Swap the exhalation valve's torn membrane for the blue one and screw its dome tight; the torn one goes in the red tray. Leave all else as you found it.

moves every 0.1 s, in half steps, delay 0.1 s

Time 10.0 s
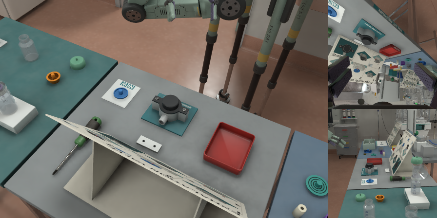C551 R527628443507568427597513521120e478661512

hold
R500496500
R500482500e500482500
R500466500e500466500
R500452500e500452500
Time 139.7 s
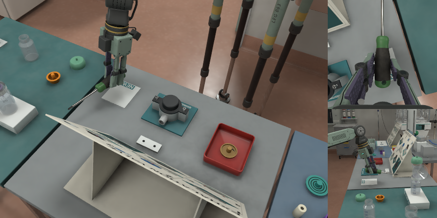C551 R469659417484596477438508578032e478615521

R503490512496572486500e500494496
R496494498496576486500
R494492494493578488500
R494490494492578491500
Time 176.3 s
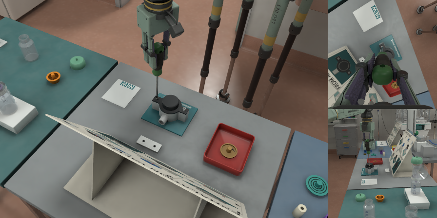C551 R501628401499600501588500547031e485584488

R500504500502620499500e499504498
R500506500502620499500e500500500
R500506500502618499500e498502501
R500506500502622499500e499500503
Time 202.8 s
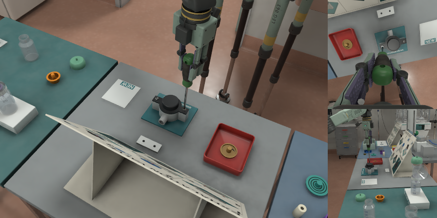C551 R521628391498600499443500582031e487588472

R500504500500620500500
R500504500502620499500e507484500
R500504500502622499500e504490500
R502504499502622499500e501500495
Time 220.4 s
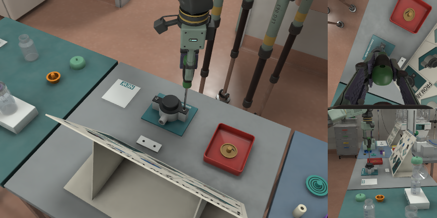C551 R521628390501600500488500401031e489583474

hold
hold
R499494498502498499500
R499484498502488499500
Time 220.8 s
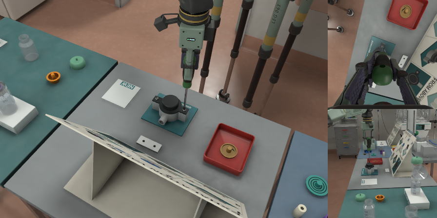C551 R521628390502600500487500401031e489583474

R501472502497478499500
R502468508497468502500
R498462513496448505500
R493460516494426506500
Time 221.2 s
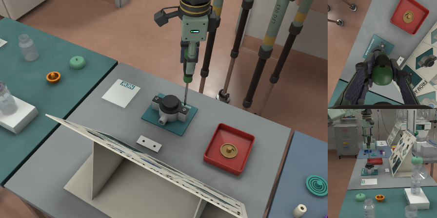C551 R521622392501600498512498401031e489583474

R478472530491408508500
R463490539492398510500e469544538
R453500542494392513500
R451504539496392516500e478526553
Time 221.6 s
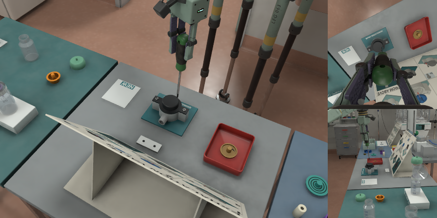C551 R514618399497600491576496435031e484590482

R446504526497394518500e484516552
R435506509496392521500e490508546
R426512482498398520500e492514521
R413516461500398523500e492526498
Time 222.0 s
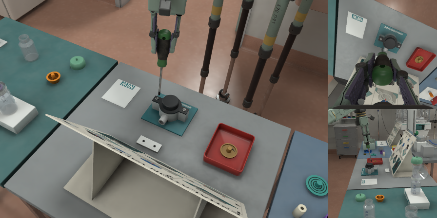C551 R501620401492599485599509507031e481593491

R409516450500400523500
R409518445499402526500
R410516444499406526500
R412516443500408528500
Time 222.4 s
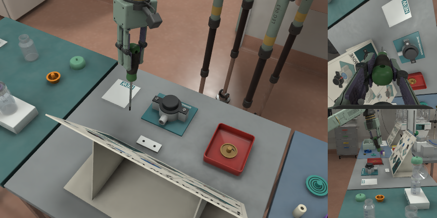C551 R481623390489597478567523571031e480600485

R409518443503406531500
R408518441504404533500
R410516444504408533500
R410516444503410536500
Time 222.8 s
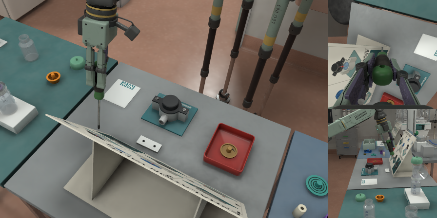C551 R464627379486595473509528596031e480602480

R409516443504408537500
R412520443507408538500
R426534444507412538500
R447548448506420536500
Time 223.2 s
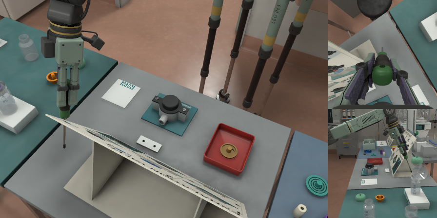C551 R444633366482592466434515574031e484605467

R468552459504440530500
R484546470504462521500
R491538477502480511500
R496530486500492504500
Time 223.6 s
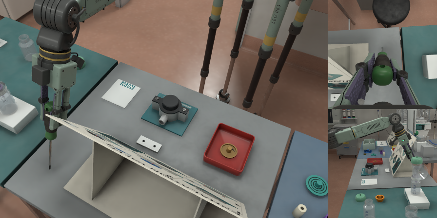C551 R438643359479590463413501549031e485610463

R504524502501496502500
R511522519503498498500
R519534535508500493500
R525548546512502493500
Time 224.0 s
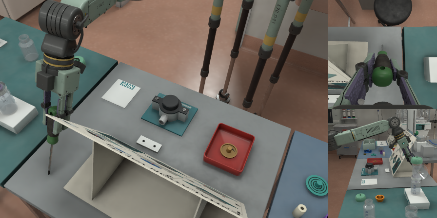C551 R441647362480591463412500548031e482612468

R528564551514502492500
R528576553515500491500
R525578548514500492500e487540529
R521576539512500493500
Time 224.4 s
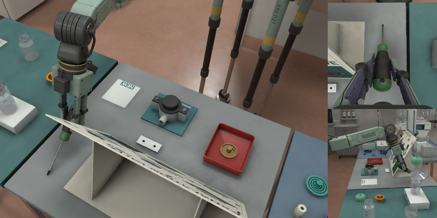C551 R446661373483594470412499548031e479619477

R517568527
R511560519505500497500
R507546512
R505538509502500496515
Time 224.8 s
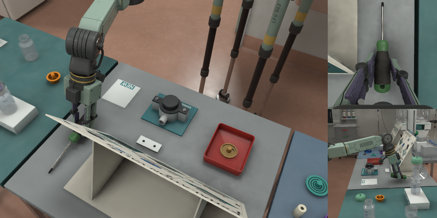C551 R448672377485595473412500548031e478624481

R503520505
hold
hold
hold
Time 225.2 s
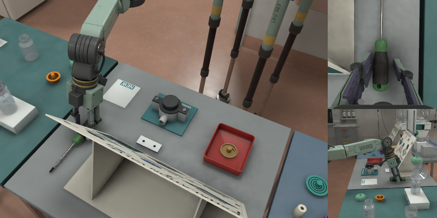C551 R449676378486595473412500548046e477627482

hold
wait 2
R502486503
R505470509
R509446518
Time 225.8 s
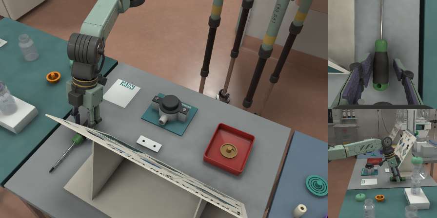C551 R449674378486595473412500548046e477625483

R514430527501500502534
R523422542502500503500
R530420557502500503500
R533418566503500505500
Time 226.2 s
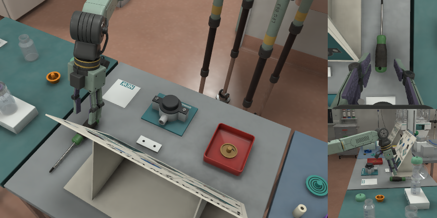C551 R453659385484595474412498548056e476617491

R535424565503500505500e501464551
R532428560503502505500e503468547
R528436553503502505500
R519452540503500505500
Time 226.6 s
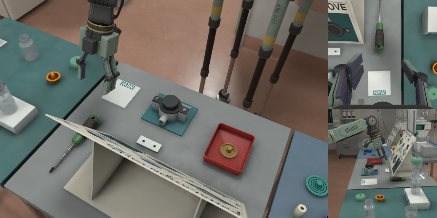C551 R460643399479595475413494549080e477609502

R514470527
R507486512
hold
R500500500
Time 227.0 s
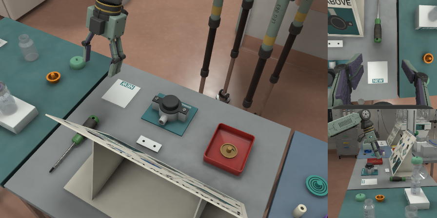C551 R463637404477594476413492548080e477607504

hold
hold
hold
hold
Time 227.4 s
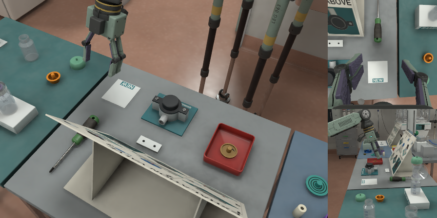C551 R462637404478595476413492548080e477607504

hold
hold
hold
hold
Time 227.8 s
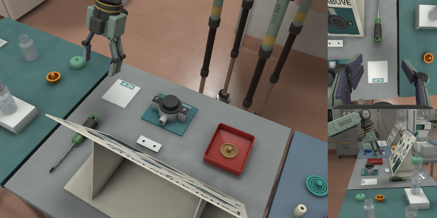C551 R462637404478595476413492548080e477607504

done
